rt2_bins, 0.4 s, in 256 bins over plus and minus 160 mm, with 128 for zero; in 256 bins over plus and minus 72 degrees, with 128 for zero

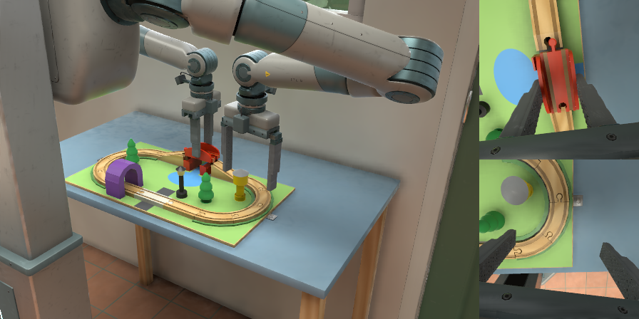R 334 -252 134, 0 0 -100, -17 -98 0, 128. L 500 3 72, 0 0 -100, 100 0 0, 48. Base. Camera -573 -768 678, 77 46 -43, 52 -85 2

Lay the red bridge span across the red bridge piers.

0 128 128 128 128 128 128 0 123 127 129 134 128 128 178 128 128 128
